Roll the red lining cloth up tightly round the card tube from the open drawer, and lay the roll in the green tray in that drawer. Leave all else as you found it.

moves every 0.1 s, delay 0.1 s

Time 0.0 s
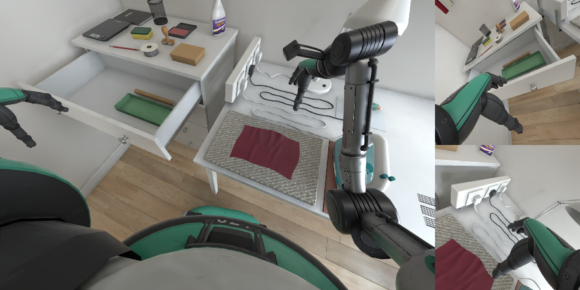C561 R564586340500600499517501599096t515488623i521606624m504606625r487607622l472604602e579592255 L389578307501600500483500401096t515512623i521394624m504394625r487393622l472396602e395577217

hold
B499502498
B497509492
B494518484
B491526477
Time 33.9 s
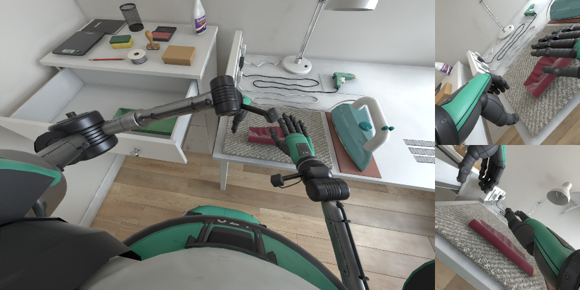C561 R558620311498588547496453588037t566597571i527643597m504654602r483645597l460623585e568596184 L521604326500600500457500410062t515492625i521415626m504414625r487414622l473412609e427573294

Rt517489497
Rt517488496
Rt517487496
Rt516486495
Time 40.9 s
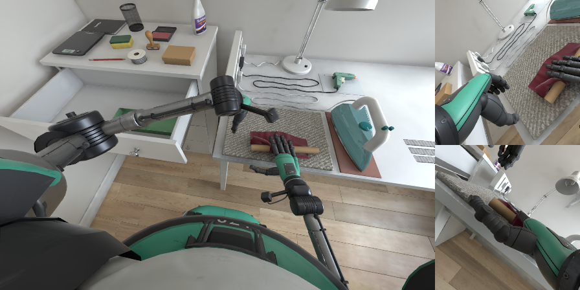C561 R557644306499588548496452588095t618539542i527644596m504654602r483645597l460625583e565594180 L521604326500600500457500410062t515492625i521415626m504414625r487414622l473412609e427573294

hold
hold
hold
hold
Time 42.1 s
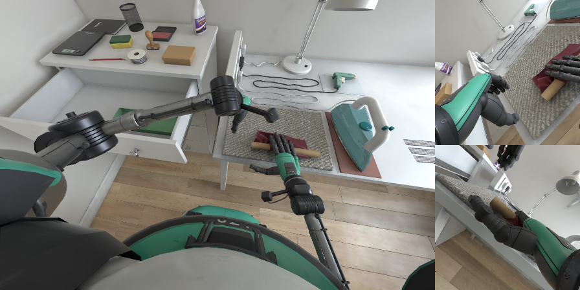C561 R557641305498588547496453588095t618539542i527643597m504654602r483645597l460623585e566594179 L521604326500600500457500410062t515492625i521415626m504414625r487414622l473412609e427573294

R507476499
R512475499
R516476497
R522479495
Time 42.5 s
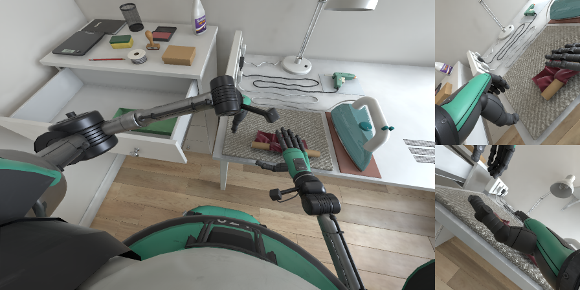C561 R562630305498588547497453588095t618539542i527643597m504654602r483645597l460623585e571592177 L521604326500600500457500410062t515492625i521415626m504414625r487414622l473412609e427573294

R526482494
R529485493
R530486493
R531486493
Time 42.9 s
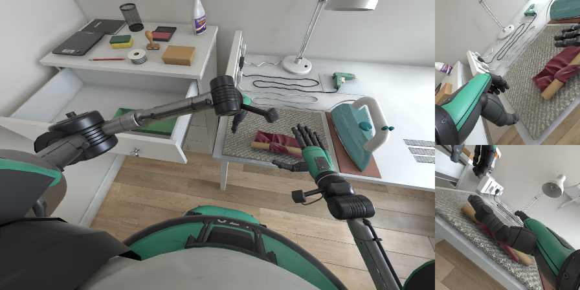C561 R574623302498588547497453588095t618539542i527643597m504654602r483645597l460623585e584585174 L521604326500600500457500410062t515492625i521415626m504414625r487414622l473412609e426573294

R529487493
R517492496
R505497499
hold
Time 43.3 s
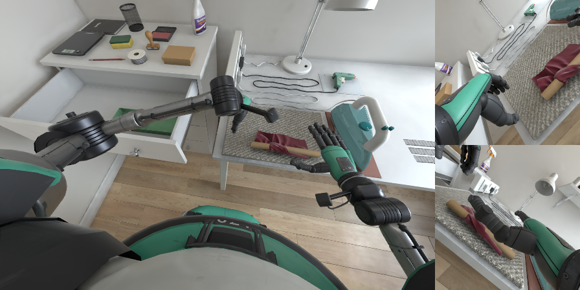C561 R582620300498588547497453588095t618539542i527643597m504654602r483645597l460623585e591579173 L521604326500600500457500410062t515492625i521415626m504414625r487414622l473412609e426573294

hold
Rt500501499
Rt499492512i499496506m500497503
Rt488475540i497484516m500490509r501494506l501499502
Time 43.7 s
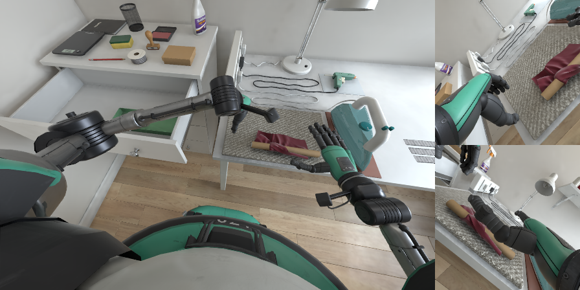C561 R582620300498588547497453588096t618537544i527643598m504653603r483645597l460623585e591579173 L521604326500600500457500410062t515492625i521415626m504414625r487414622l473412609e426573294

Rt464461561i496475521m500475518r502485514l503495506
Rt432461563i495468521m500463519r504476518l507489512
Rt414473541i497478512m500467512r504472517l509488512
Rt436488518i499487506m500479505r502481510l508488510
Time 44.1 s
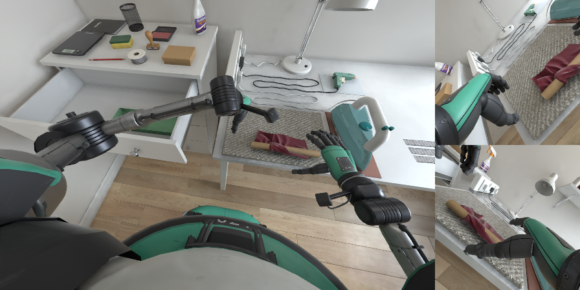C561 R582620300498588547497453588096t553490619i521610623m504616624r486620616l467613596e591579173 L521604326500600500457500410062t515492625i521415626m504414625r487414622l473412609e427573294

Rm500491501r501486505
Rl502495503
Rt493507501i500494501m500497500r500495501l501497502 Lt500499500i500501500m500502500r500502500l500502500
R500498502498499500500t495512501i500489501m500492500r500492500l501494503 Lt500493500i500507500m500507500r500507500l500508500
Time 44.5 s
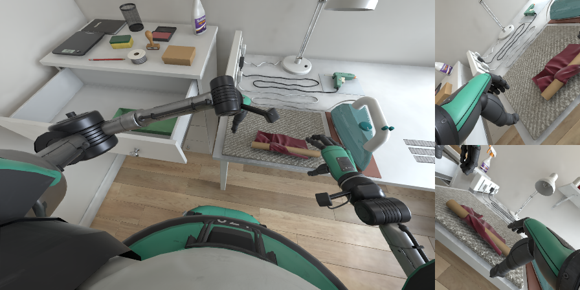C561 R582620300498588547497453588096t519489623i521604625m504606625r487607621l471604602e591579173 L521604326500600500457500410062t515492625i521415626m504415625r487414622l473413609e427573294

R499496505495499500500t496516501i500486500m500487500r500487500l501492505 Lt500494500m500507500r500507500
R498495506493499499500t499515500i500488500m500487500r500488500 Lt500493500i500503500m500501500r500505500l500504500
R498494506493499499500t499513500i500487500m500487500r500488500l500494503 Lt500501500i500501500m500501500r500501500
R499494506493499500500t500512500i500486500m500488500r500488500l500492503 L501500499t500497500i500505500m500505500r500505500l500503500
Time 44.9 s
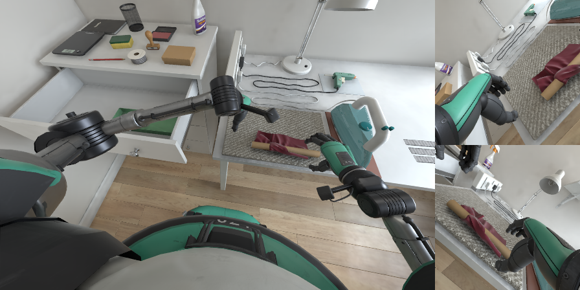C561 R582618302498592539495461592066t515508624i521587625m504591625r487592621l472595607e595580177 L521604326500600500457500410050t515485625i521420626m504419625r487421622l473420609e427573294

R499494506493499500500t500510500i500488500m500488500r500488500l500489502 L502501498501499500500t500496500m500505500
R498495506493499500500t500504500i500495500m500489500r500488500l500489501 L505502497501498500500m500504500
R498495506493499500500t500502500i500498500m500495500r500495500l500490500 L508503496502497499500t500493499i500504499m500502499r500501500
R499495506493499499500t500498500m500499500r500496500l500495500 L511505494503495499500t500499500i500501500m500501500
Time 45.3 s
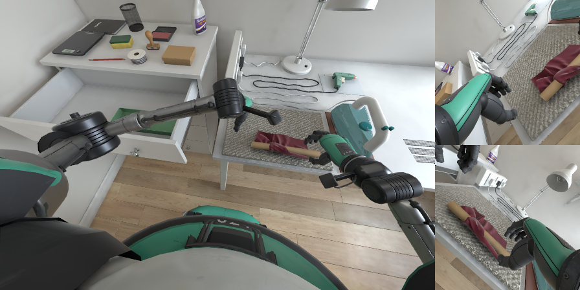C561 R581616304498596528493472596046t515516624i521576625m504577625r487578622l472581609e601581184 L523605325501600502460502408040t515481625i521426625m504425625r487425622l473423609e429574294

R499496506494499499500t500504500i500496500l500497500 L512506492503495499500
R499497505494499500500t500499500i500499500m500499500r500499500 L514507491503495499500
R499498504495499500500t500502500i500499500m500499500r500499500l500499500 L514507491503494499500
R500500504495499500500t501509499i500496500m500496500 L514506492504494499500
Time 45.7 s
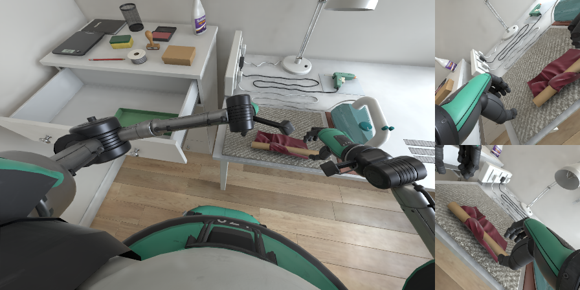C561 R581615306498598520492480598044t515517624i521574625m504577625r487576622l472578609e605582191 L529608322502600507468507406040t515481625i521426626m504425625r487425622l473423609e435577293

R501501504496499499500t500500501i500501500m500501500 L513506492504495499500
R500502504496499499500t500499500m500499500 L513507492503495499500
R500502503496499500500 L513507492503495499500
R500502503496499500500t500499500 L513507493503496499500
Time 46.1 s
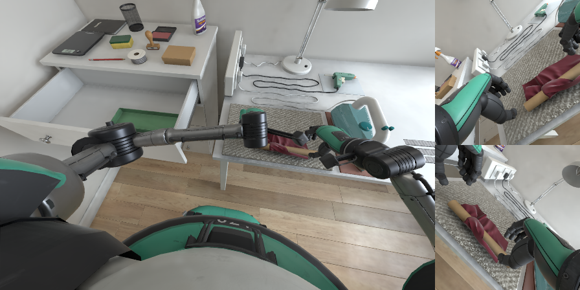C561 R581616307499599514490486599042t515519624i521575625m504576625r487576622l472578609e607581195 L534610319503599511475511404040t515481625i521426626m504426625r487425622l473423609e441580292

R501502503496499500500 L512507495502497499500e513502499
R501502504497500500500 L510508496501498500500
R500503504496500499500 L509508498
R500502504496499499500 L509508498
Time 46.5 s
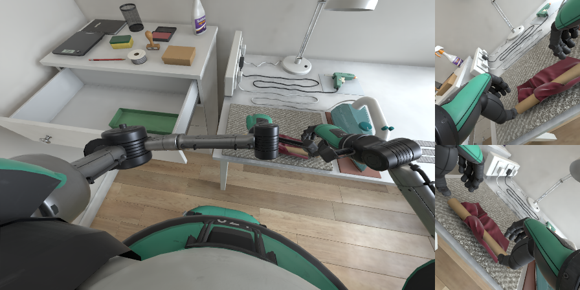C561 R581617309499600507489493599042t515518624i521575625m504576625r487576622l472578609e610582201 L539614317502599514479514403040t515481625i521426626m504426625r487425622l473423609e448582291

R500502503496499500500 L509508498
R500501502 L505506499
hold
hold
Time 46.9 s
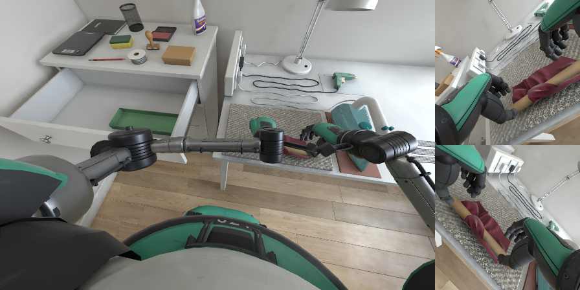C561 R581618310499600503489496599042t515518624i521575625m504576625r487576622l472578609e610582204 L542617317502599514479514403040t515481625i521426626m504426625r487425622l473423609e450583290

hold
hold
R500508499 L500505499
R500517499 L499511498
R499520499 L499513497
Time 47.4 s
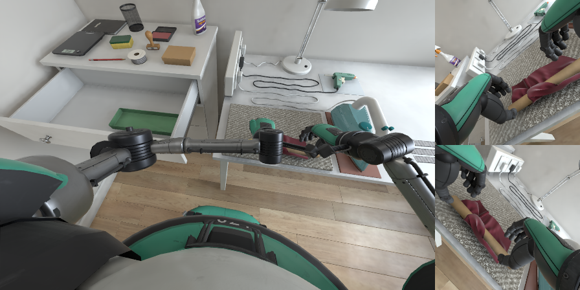C561 R581621309499600503489496599042t515518624i521575625m504576625r487576622l472578609e610582204 L541618316502599514479514403040t515481625i521426626m504426625r487425622l473423609e450583290

R499517499 L499512498
R500514498 L499510498
R500511499 L500508499
R500509500 L500507500
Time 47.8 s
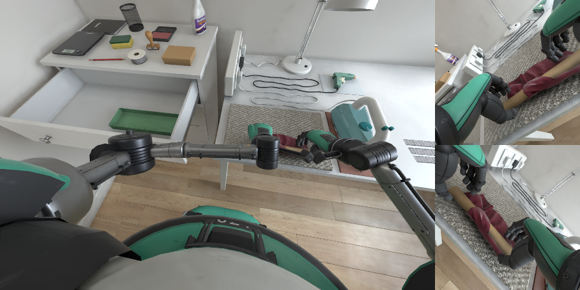C561 R581628309499600504489496599042t515518624i521575625m504576625r487576622l472578609e608584202 L541624316502599514479514403040t515481625i521426626m504426625r487425622l473423609e449585288

R500507500 L500506500
L500504500
hold
hold
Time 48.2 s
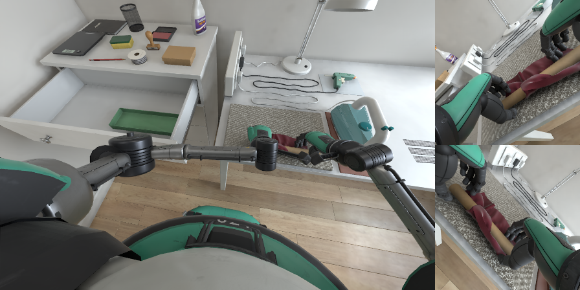C561 R581629309499600503489496599042t515518624i521575625m504576625r487576622l472578609e608584202 L541626316502599514479514403040t515481625i521426626m504426625r487425622l473423609e449585288

hold
Lt500494500i500506500m500505500r500505500l500505500
hold
Li500506500m500505500r500505500l500505500
Lt500495500i500506500m500505500r500506500l500505500
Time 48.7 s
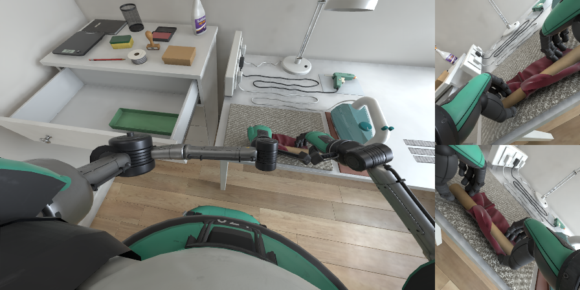C561 R581629309499600503489497599042t515518624i521575625m504576625r487576622l472578609e608584202 L541626316502599514479514403030t515476625i521431626m504430625r488430622l473427609e449585288

Lt500495500i500506500m500505500r500505500l500505500
Lt500495500i500506500m500505500r500506500l500505500
Rt501501500 Lt500500499i500501500m500505500r500506500l500505500
Lt500500499i500501499m500505500r500506500l500505500
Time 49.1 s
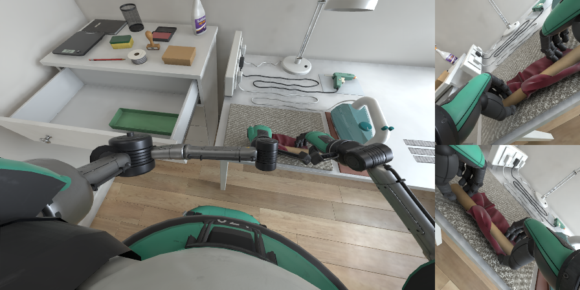C561 R581629309499600503489497599042t515518624i521575625m504576625r487576622l472578609e608584202 L541626316502599514479514403023t515474625i521436626m504436626r487437622l473434609e449585288

Lt500495499i500504499m500501500r500506500l500506500
Lt501487498i500508498m500501499l500506500
Lt502481495i500510497m500502498r500503499
Lt502479494i500511497m500504498r500504498
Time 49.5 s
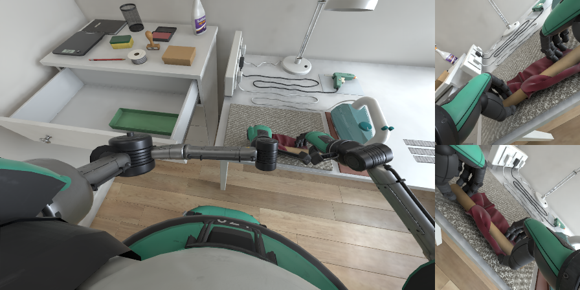C561 R581629309499600503489497599042t515518624i521575625m504576625r487576622l472578609e608584202 L541625316502599514479514403021t515473625i521437626m504437625r487441623l473441609e449585288

L498500501
L493499501e493497503
L489499502i499512496m500504498r501503499
L486499503t500482494
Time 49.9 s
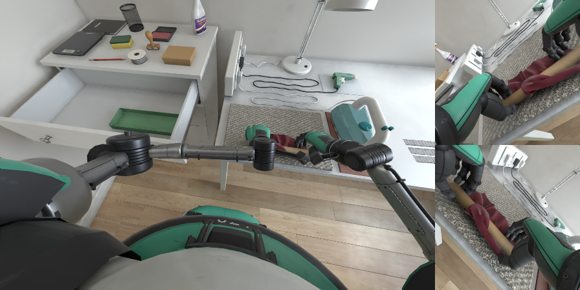C561 R581629309499600503489497599042t515518624i521575625m504576625r487576622l472578609e608584202 L538625316502599514479514403019t516471624i522437626m504437625r487442622l473441609e446584289

L483499503
L480499504
L479500504
L479500504
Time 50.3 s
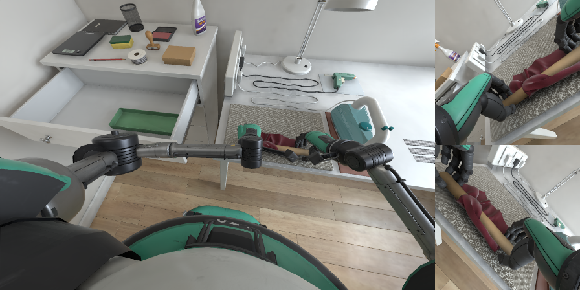C561 R581629309499600503488497599042t515518624i521575625m504576625r487576622l472578609e608584202 L530625318503599514479514403019t516472624i522437626m504437625r487442622l473441609e438584288

L479500504
L479500504e479493499
L479500503e479492499
L479500503e479493498
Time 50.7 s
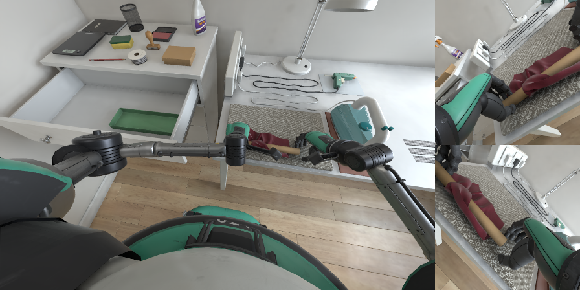C561 R581630309499600503488497599042t515518624i521575625m504576625r487576622l472578609e608584202 L521625319503599514479514403019t516472624i522437626m504437625r487442622l473441609e429582287

L483500503
L491500502
L498500501
hold
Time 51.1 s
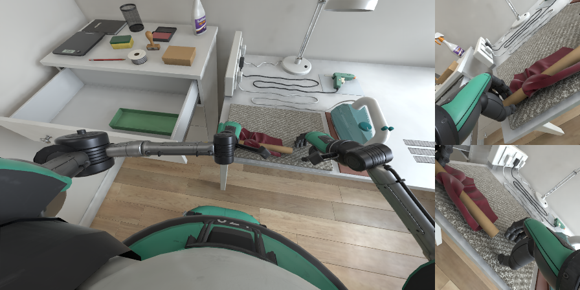C561 R581629309499600503488497599042t515518624i521575625m504576625r487576622l472578609e608584202 L516625320503599514479514403019t516472624i522437626m504437625r487442622l473441609e424580287

hold
R500497500t500501501 L500493500
R500490500 L500486500
R500485500 L501483501
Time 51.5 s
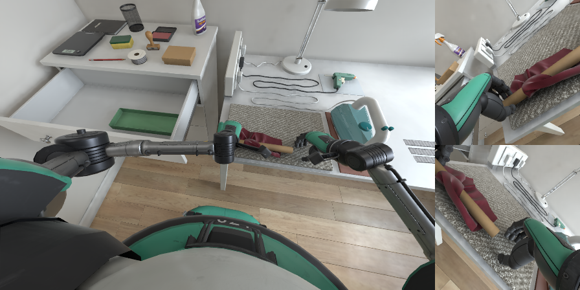C561 R581627309499600503489497599041t515519625i521575625m504576625r487576622l472578609e608583202 L516622320502599514479514403019t516472624i522437626m504437625r487442622l473441609e424580287

R501485500502499500500t500500499 L502483502
R504488501504499500500t500499499 L503483504
R507491502506499501500 L505484507
R509494502507499501500 L507484509
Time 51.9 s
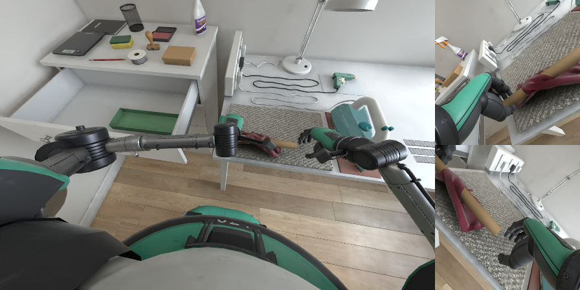C561 R583622310499600509487491599042t515518624i521575625m504576625r487576622l472578609e610581200 L518615322503599514479514403019t516472624i522437626m504437625r487442622l473441609e426578289

R510495502508499501500 L508483510
R511496503509498502500 L509483511e510493510
R511496503509498502500 L509484510e510493510
R511497503509499501500 L509484511t499482495i499513496m500503499e510494508
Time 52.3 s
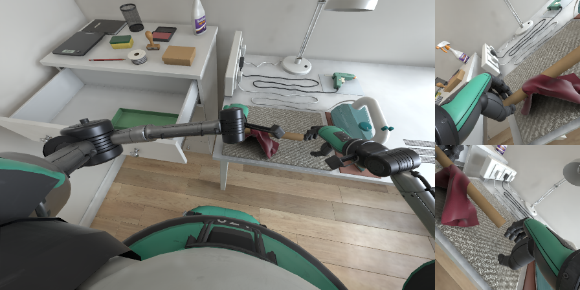C561 R587620311496598521485478596042t515518624i521575625m504576625r487576622l472578609e610579195 L522608326502599514479514403019t516472624i522437626m504437625r487442622l473441609e430576293

R511496503509499501500 L508485511e509495507
R511496502509498501500 L507488510e508495506
R511497502509498501500 L507490510t499484496i499511496m501502500
R511496503509499502500 L507491509t499487497i499510497
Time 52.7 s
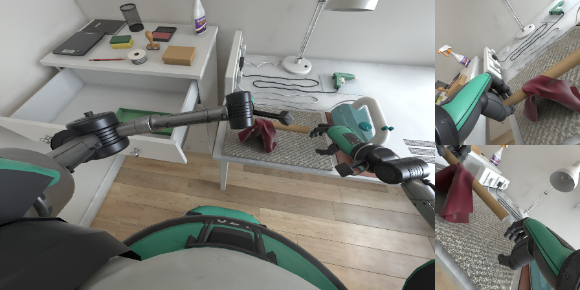C561 R592619313494594535483465592042t515518624i521575625m504576625r487576622l472578609e611576191 L525602331502599514479514403020t515472625i521438626m504437625r487442622l473441609e434574296

R510497503508499502500 L506492508
R506498502e502496498 L504494506i499509497
Lt500486496
R500499500
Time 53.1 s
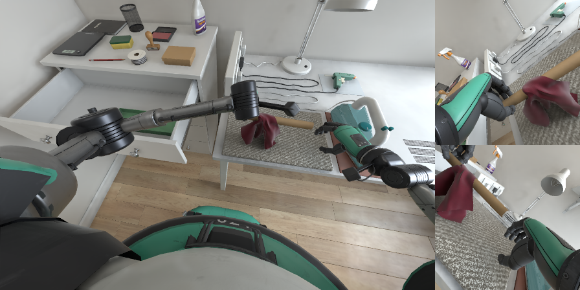C561 R595618314492591541483458589042t515518624i521575625m504576625r487576622l472578609e612573190 L527600333502599514479514403020t514473625i521438626m505437625r487442622l473441609e436573297

hold
hold
hold
hold
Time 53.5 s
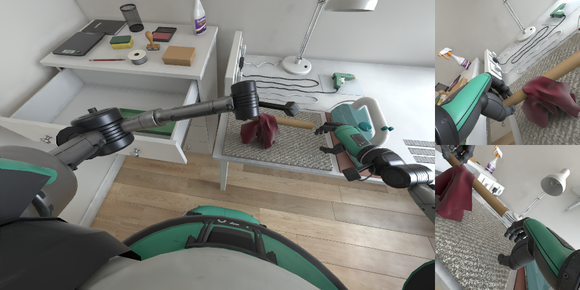C561 R595618314492591541483458589042t515518624i521575625m504576625r487576622l472578609e612573190 L527600333502599514479514403020t514473625i521438626m505437625r487442622l473441609e436573297

R500500500501500500500
hold
hold
hold
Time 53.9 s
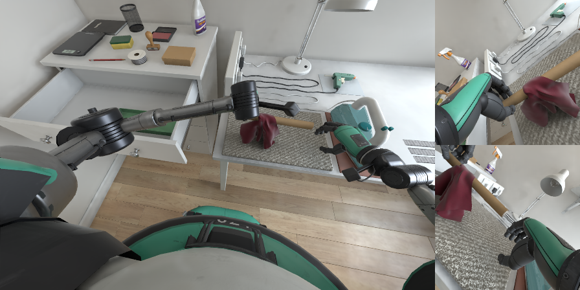C561 R595618314492590542483457589042t515518624i521575625m504576625r487576622l472578609e612573190 L527600333502599514479514403020t514473625i521438626m505437625r487442622l473441609e436573297

hold
hold
hold
Lt501486496m499501499
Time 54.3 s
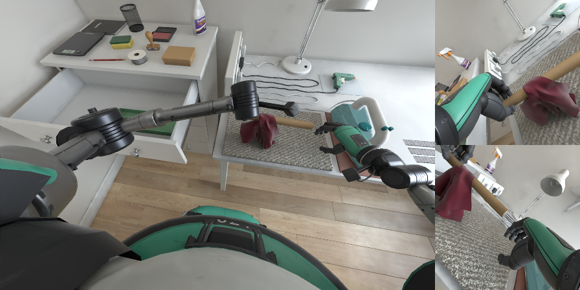C561 R595618314492590542483457589042t515518624i521575625m504576625r487576622l472578609e612573190 L527600333502599514479514403020t514473625i521438626m505437625r487442622l473441609e436573297

hold
hold
hold
hold
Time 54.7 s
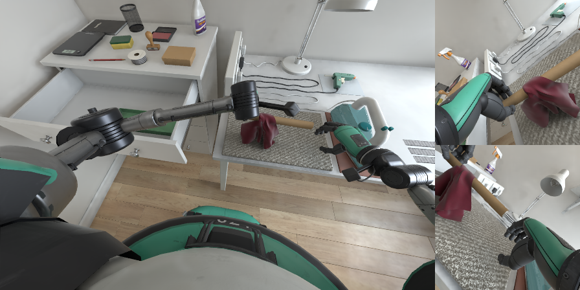C561 R595618314492590542483457589042t515518624i521575625m504576625r487576622l472578609e612573190 L527600333502599514479514403020t515472625i521438626m504437625r487442622l473441609e436573297

hold
hold
hold
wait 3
R497492500497499506500t500497500i500503500m500503500r500503500l500503500 L496488500
